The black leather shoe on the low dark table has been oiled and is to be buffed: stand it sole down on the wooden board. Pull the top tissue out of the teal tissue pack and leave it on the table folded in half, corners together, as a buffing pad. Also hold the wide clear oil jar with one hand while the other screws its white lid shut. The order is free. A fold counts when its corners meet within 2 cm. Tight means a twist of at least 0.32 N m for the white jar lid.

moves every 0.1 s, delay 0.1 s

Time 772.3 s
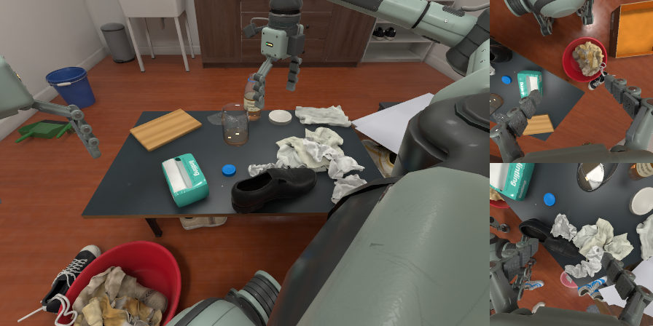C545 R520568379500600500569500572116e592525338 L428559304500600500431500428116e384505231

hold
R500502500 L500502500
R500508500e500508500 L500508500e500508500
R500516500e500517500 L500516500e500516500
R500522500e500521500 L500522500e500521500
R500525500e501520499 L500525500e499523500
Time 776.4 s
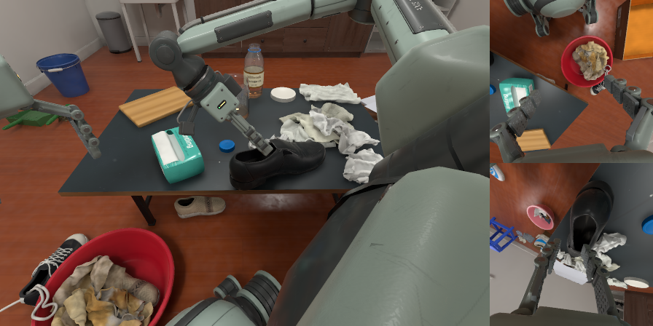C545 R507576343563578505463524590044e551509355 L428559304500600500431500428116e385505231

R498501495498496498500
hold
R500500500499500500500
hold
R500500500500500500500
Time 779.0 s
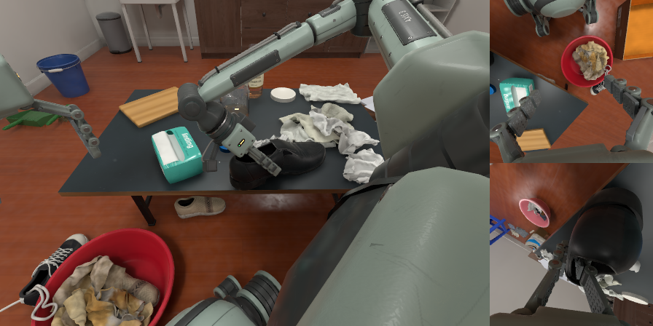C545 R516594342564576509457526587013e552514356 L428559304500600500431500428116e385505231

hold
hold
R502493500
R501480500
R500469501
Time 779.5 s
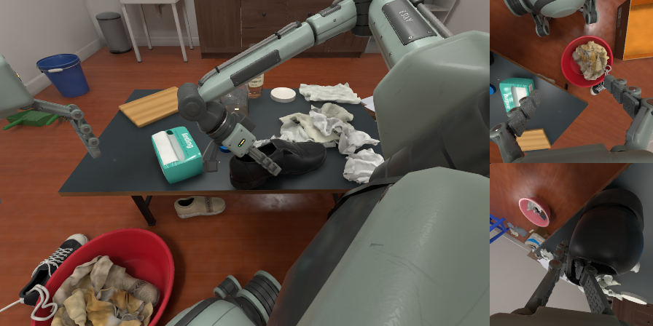C545 R516593342565576508458527586012e553513356 L428559304500600500431500428116e385505231

R499463501
R496462504501498499500e503484497
R491463508501497499500e493474496
R484464515500494499500e485467495
R477465521500491499500e480467495
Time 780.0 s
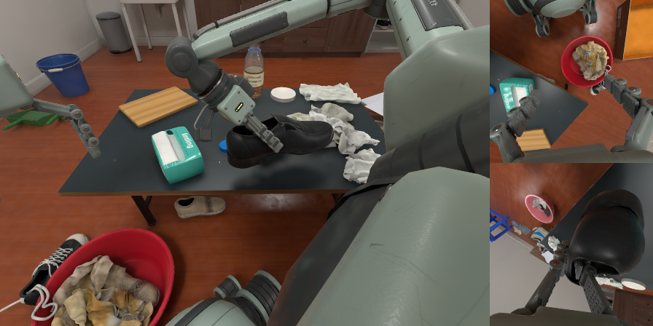C545 R514574344564576508457527586012e556505353 L428559304500600500431500428116e385505231

R474466523500490499500e477469494
R473468524500490499500e477472493
R470472527501490500500e476478494
R468477529501489500500e474484496
R465483531501487500500e472489497
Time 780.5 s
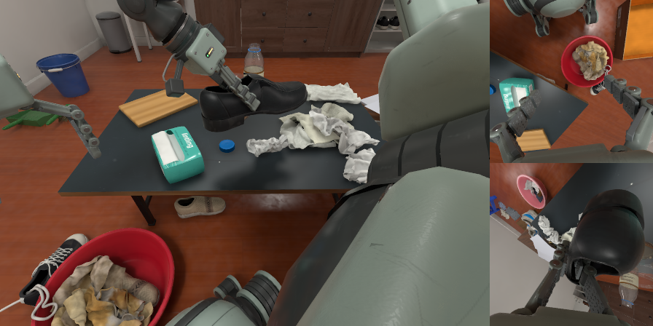C545 R500556357563576518442529576012e544490350 L428559304500600500431500428116e385505231

R463489534501485500500e471493497
R462496536502485500500e471498498
R461500536502485500500e470502499
R460502535501484500500e471503499
R460502535501484501500e472504498
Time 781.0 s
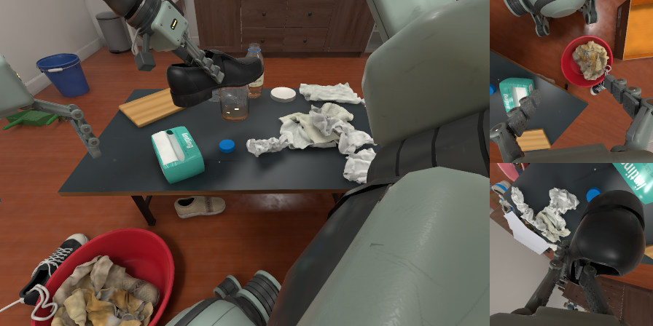C545 R479551376556576534425530558011e528487349 L428559304500600500431500428116e385505231

R460502536502485501500e473506498
R460503536502485501500e473507497
R460502536502485501500e473508496
R461503536502485501500e473511497
R461506535502484501500e473513497
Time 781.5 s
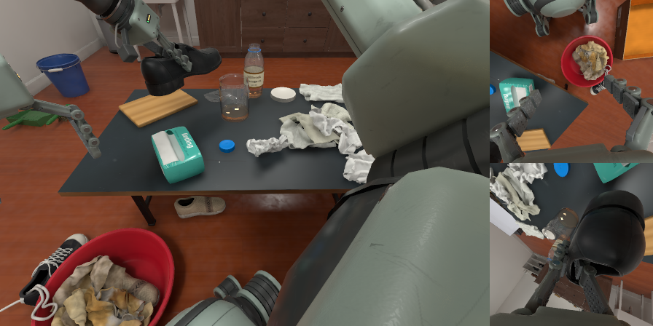C545 R457552396544576548411530534011e511491347 L428559304500600500431500428116e385505231

R462509534502484501500e474516497
R466515530502487501500e476521498
R473519525502491501500e478526500
R479524520502495500500e480529498
R482527516501496500500e480527496
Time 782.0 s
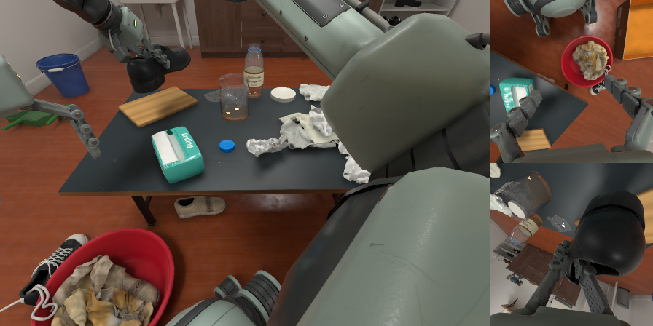C545 R438559413531576557405530512011e497502345 L428559304500600500431500428116e385505231

R484528514501497501500e481524494
R486528513502497501500e481525494
R486530513502497501500e480526491
R486529513501497501500
R489523511
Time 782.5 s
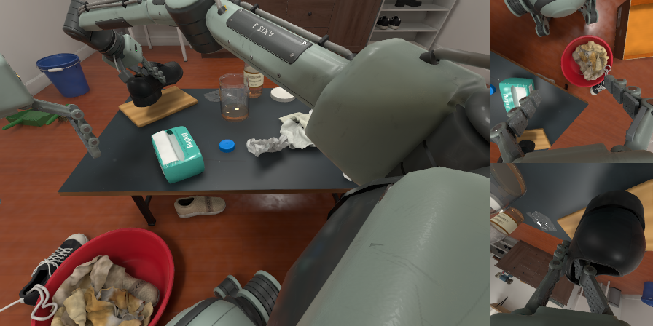C545 R429575421528576559405530507011e484517341 L428559304500600500431500428116e385505231

R492518508502498501500
R495509505
R498502502501500500500
hold
hold
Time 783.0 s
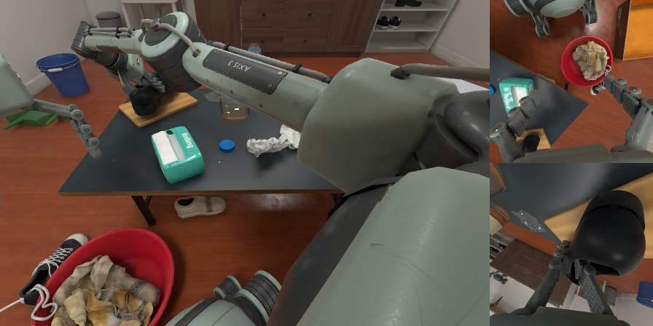C545 R425583424526576560404529504011e475528334 L428559304500600500431500428116e385505231

R499503501502501504500
R498506500502503507500
R498508499501504509500
R496508499501504510500
R498507500501503507500
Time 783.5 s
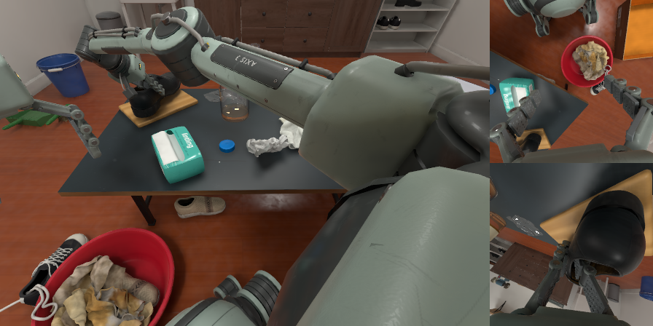C545 R425586424522577560403521508011e480526338 L428559304500600500431500428116e385505231

R499506500
R499504500
R499503500501500500525
R500502500
hold
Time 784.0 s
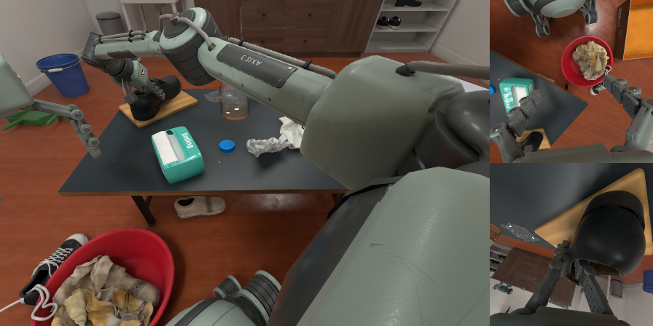C545 R424589424519577561402515511011e481527339 L428559304500600500431500428116e384505231

hold
hold
hold
hold
hold
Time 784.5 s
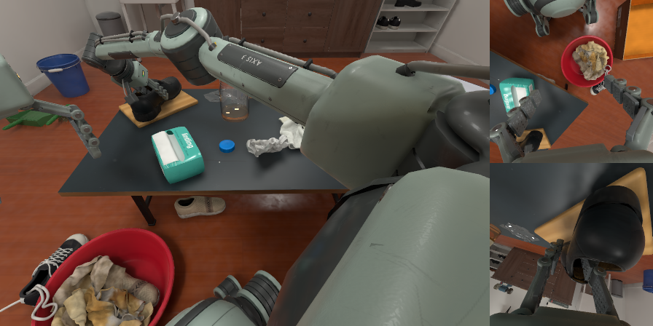C545 R424589424519577561402515511036e482527340 L428559304500600500431500428116e384505231

R500491498
R500481496
R500471495
R500468494
R500465494
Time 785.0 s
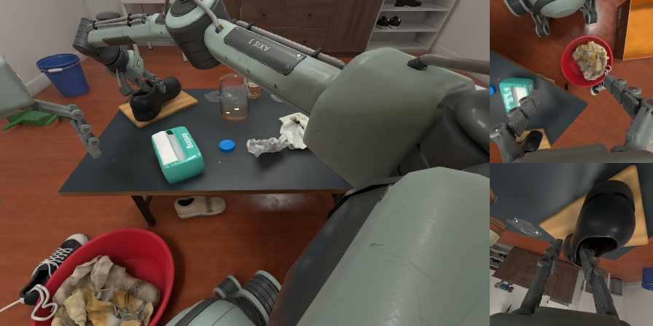C545 R424580422519577561402515511036e484521342 L428559304500600500431500428116e385505231

R502466495499501500540e506478500
R508472496498504502540e510479502
R516478498498507505540e518481508
R525486502497511508540
R530491503497513509540
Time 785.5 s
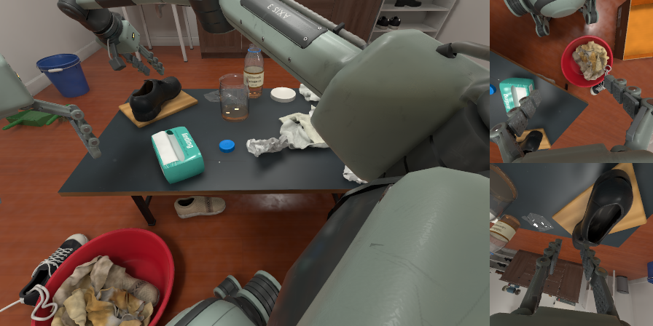C545 R429564420519579558402510518044e491509344 L428559304500600500431500428116e384505231

R532493504497514510540
R532493504496515510540
R532493505496515510540
R532494504496514510500
R532493504496515510500e531494507
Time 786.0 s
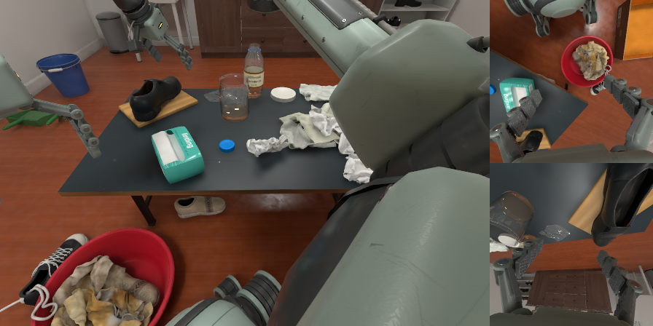C545 R447560422517586548411493544110e509504351 L428559304500600500431500428116e385505231

R532493504496515510500e531494505
R532494504496514510500e532497505
R532495505496514510500e531499504
R531494505496515510500
R530495505496515509500
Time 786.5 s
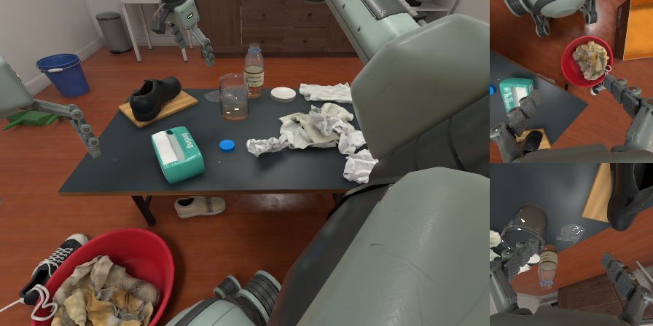C545 R465557425510592537430480568116e528502355 L428559304500600500431500428116e384505231

R529496505497514510500
R529496505497514510500
R529496506496514510500
R528497506496514510500
R528498506497515510500
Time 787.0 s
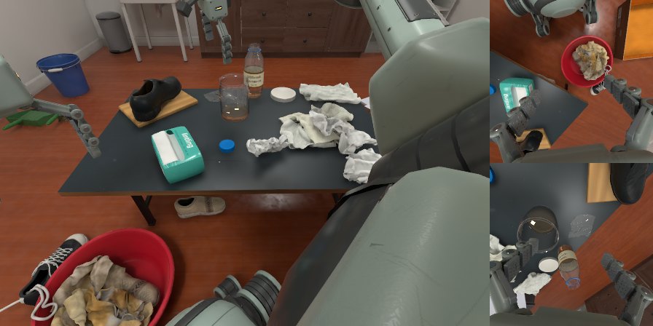C545 R481554428501596529456474586116e544504355 L428559304500600500431500428116e385505231

R526498506497514510500
R526498506497514510500e522502497
R526499507497515510500
R525499507497514510500
R525500507496514510500
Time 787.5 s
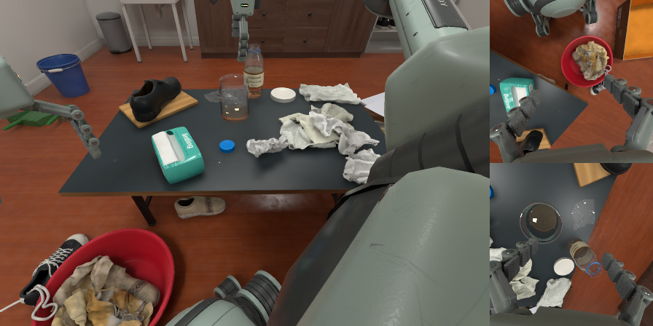C545 R496554431489596525488474596116e557507353 L428559304500600500431500428116e384505231

R525500507496514510500
R524501508497514509500
R524501508497515510500
R524502508497515510500
R524502508497514510500
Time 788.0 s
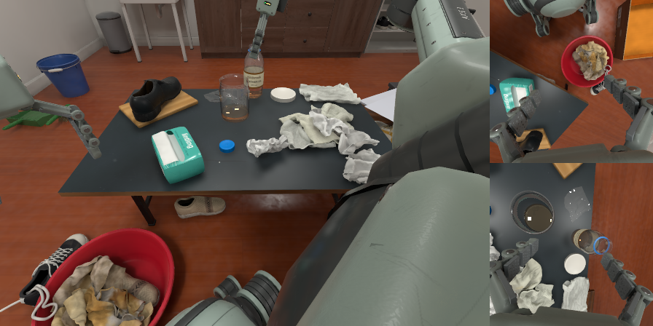C545 R510554436477595523520481596116e568511351 L428559304500600500431500428116e384505231

R522502508497514510500
R522502508497515510500
R521503508497515510500
R520505509497514510500
R519507510497513509500
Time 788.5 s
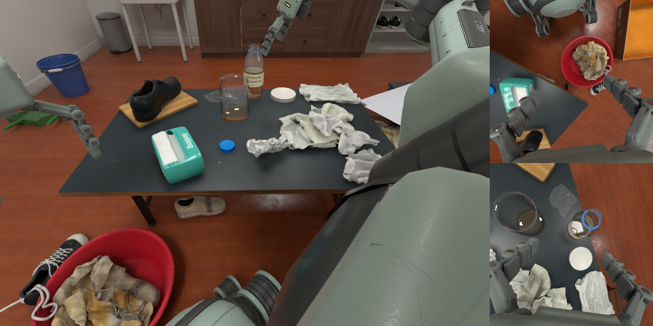C545 R522556440466590526549494587116e576516348 L428559304500600500431500428116e384505231

R522512514499509506500
R525519518500504503500
R524526521
R520529522e479502511
R515525519e477502511
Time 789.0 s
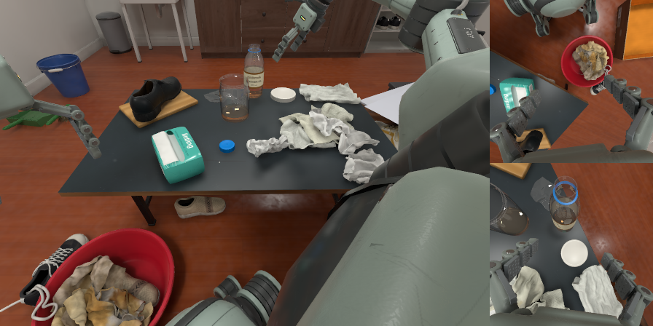C545 R534566450461588527558500581116e575519349 L428559304500600500431500428116e384505231

R511518514
R506510508
hold
hold
hold
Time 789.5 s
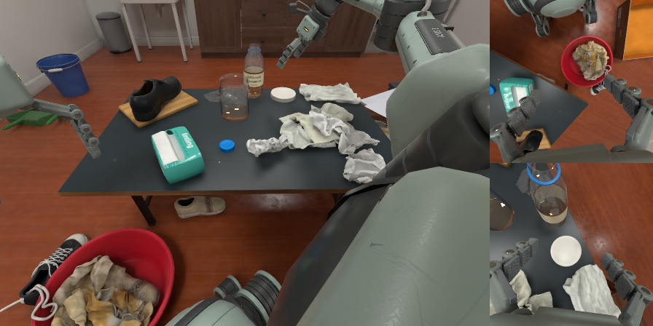C545 R538572455461588528558500581116e566520353 L428559304500600500431500428116e385505231

R500511500
R499523499
R499533499
R499536499
R499537499
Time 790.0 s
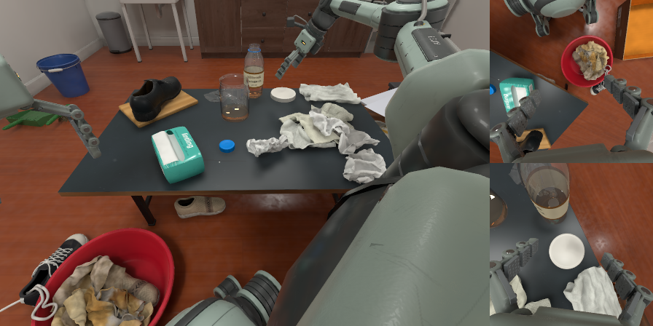C545 R538583454462588528558499581116e567523352 L428559304500600500431500428116e385505231

R499534499
R500528499
R500522500
R500517500
R500513500
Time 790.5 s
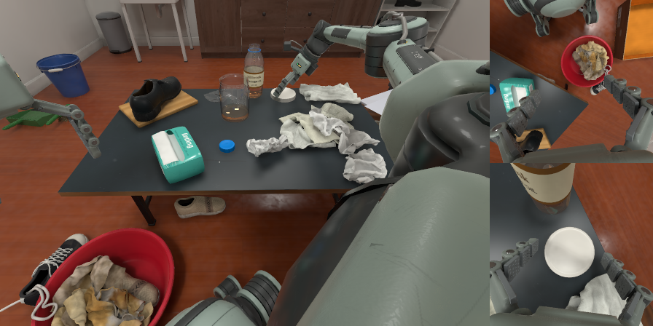C545 R538599454462588528558500581116e565530353 L428559304500600500431500428116e384505231

R500506500
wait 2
R500500500500500500460
R500500500500500500460
R500500500500500500460
hold
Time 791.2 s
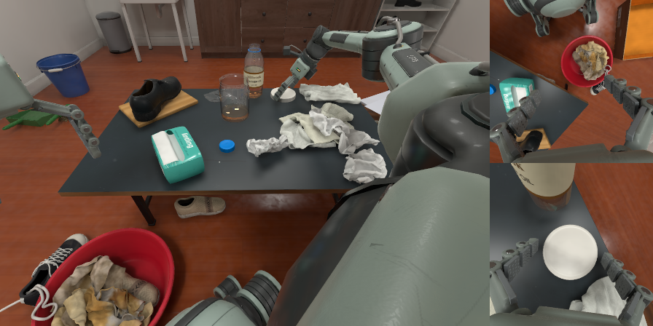C545 R538602454462588528558499581116e564532353 L428559304500600500431500428116e384505231

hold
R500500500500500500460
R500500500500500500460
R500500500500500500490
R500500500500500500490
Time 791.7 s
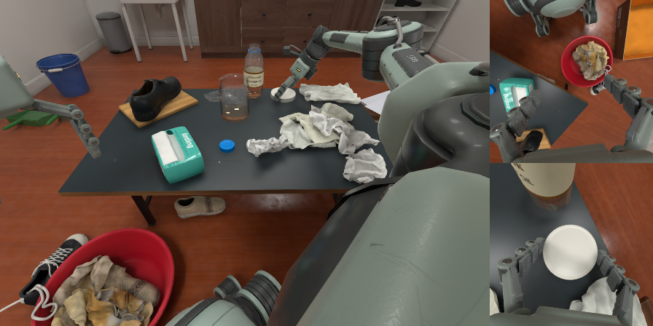C545 R538602454462588528558499581099e564532353 L428559304500600500431500428116e385505231

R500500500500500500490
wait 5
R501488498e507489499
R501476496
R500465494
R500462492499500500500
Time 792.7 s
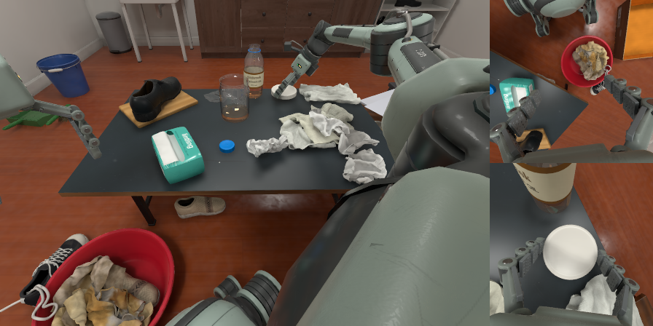C545 R538597453462588528558499581099e567529352 L428559304500600500431500428116e384505231

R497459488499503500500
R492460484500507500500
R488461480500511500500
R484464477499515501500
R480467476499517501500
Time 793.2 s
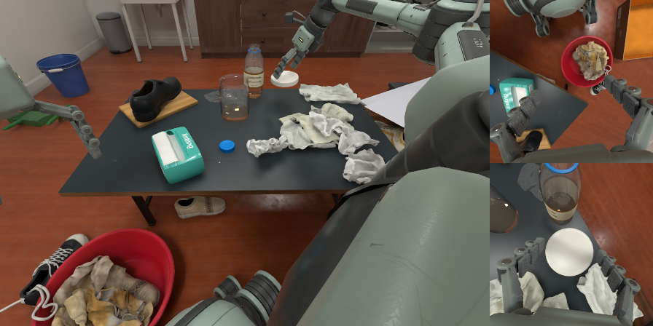C545 R535575445466588533567499574100e582522345 L428560304500600500431500428116e384505231

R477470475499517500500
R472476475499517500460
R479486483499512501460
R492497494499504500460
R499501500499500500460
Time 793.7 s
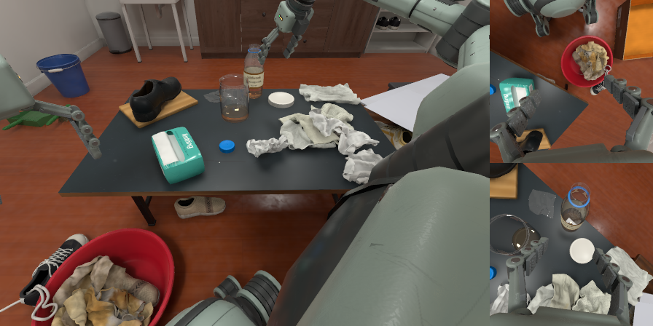C545 R523560433477588542586499551089e588522341 L428560304500600500431500428116e385505231

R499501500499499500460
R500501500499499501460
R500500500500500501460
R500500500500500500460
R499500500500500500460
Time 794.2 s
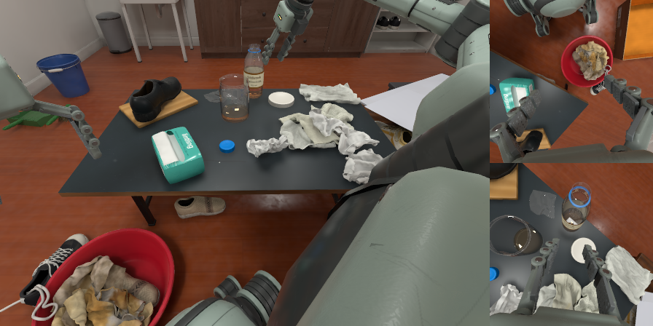C545 R523560433476588541586500550049e588522341 L428559304500600500431500428116e384505231

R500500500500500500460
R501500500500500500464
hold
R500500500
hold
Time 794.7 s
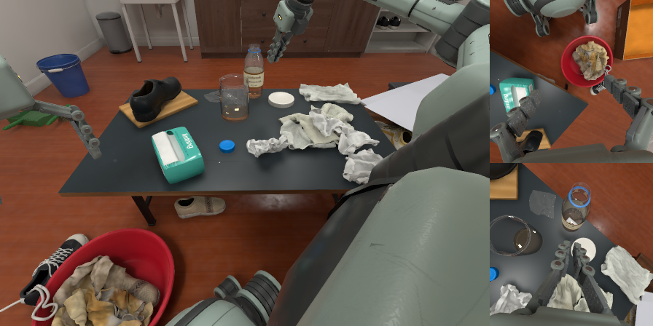C545 R523560433476588541586500551008e588522341 L428559304500600500431500428116e384505231

hold
hold
R502506502499500499540
R505512505498501499540
R507516507497501499540
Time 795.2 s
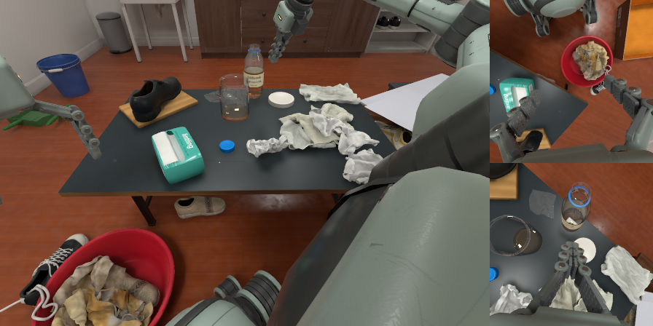C545 R523561433477588541586500551000e587522341 L428559304500600500431500428116e384505231

R508518507496500498540
R508519508496501498540
R509519508497501498540
R509519508497501497540
R509520508496501497540
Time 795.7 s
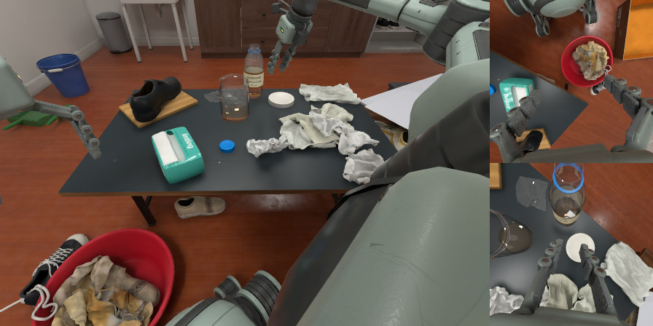C545 R528571437480592535587501549043e584522344 L428559304500600500431500428116e384505231

R509519508496501498540
R508519508497501498540
R508519507497501498531
R508519507496501498500
R507521507497501498500
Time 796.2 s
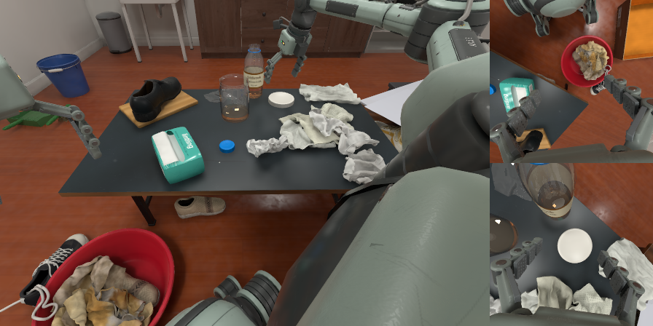C545 R532582442485595528588500548112e577522347 L428559304500600500431500428116e384505231

R505522505498500498500
R504523503
R502523502
R500523500e496502502 Le500500500
R500521500
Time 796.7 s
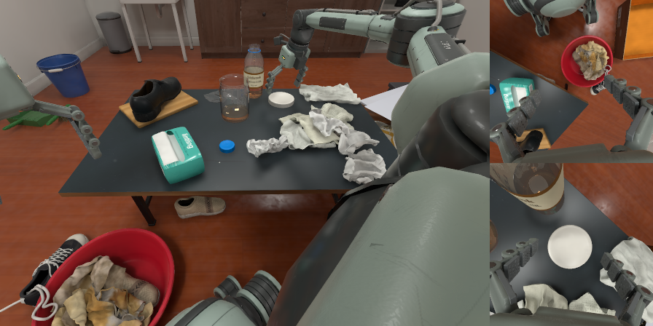C545 R535595444487596524588500547116e572525350 L428559304500600500431500428116e384505231

R500516501
R500512500
R500505499
R500501500
hold
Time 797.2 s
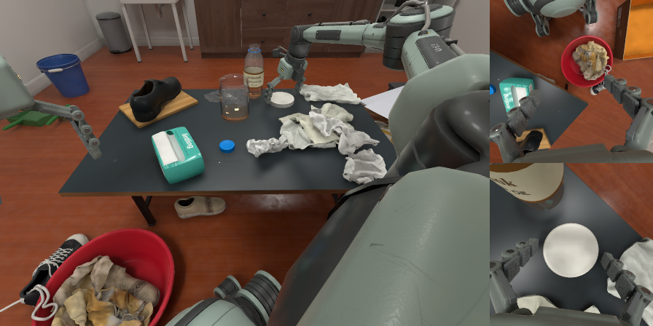C545 R535603444487596524588500547116e571526351 L428559304500600500431500428116e384505231

R500500500500500500460
R500500500500500500460
R500500500500500500460
hold
R500500500500500500460
R500500500500500500460
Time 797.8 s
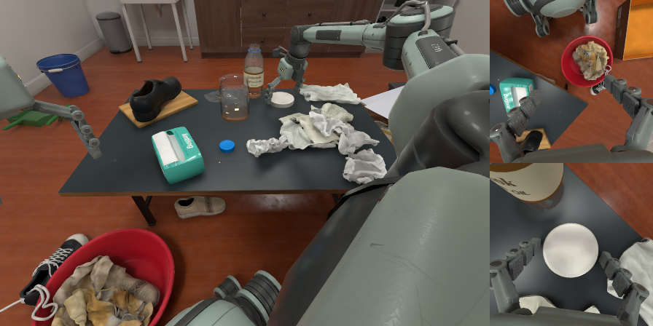C545 R535603444487596524588500547106e571526351 L428559304500600500431500428116e384505231

R500500500500500500490
R500500500500500500490
R500500500500500500490
hold
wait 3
R500488499
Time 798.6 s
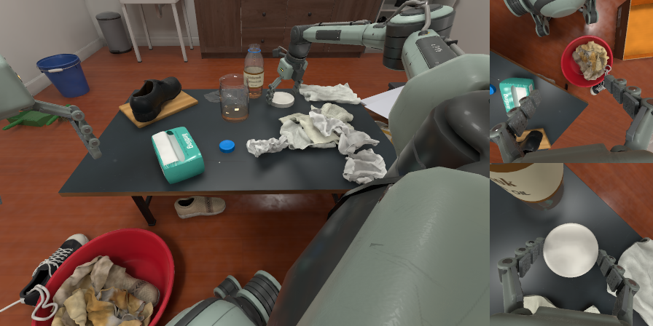C545 R535603444487596525588500547099e571526351 L428559304500600500431500428116e384505231

R500475498
R500465497
R499461496
R497459494499502500500
R494460492499503500500
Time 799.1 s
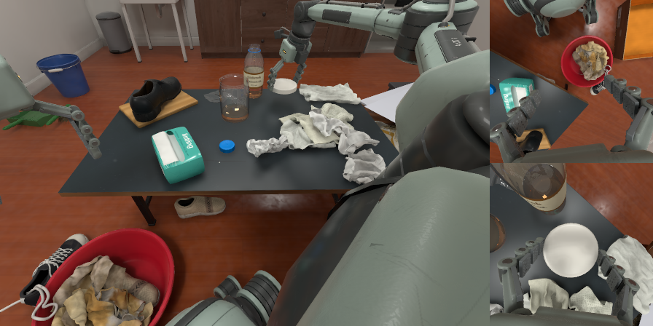C545 R535586443487596525588500547099e574523349 L428559304500600500431500428116e384505231

R489461489500506500500
R486463486500509500500
R482466485499510500500e499489500
R478470483499511500500
R472476482500511500500
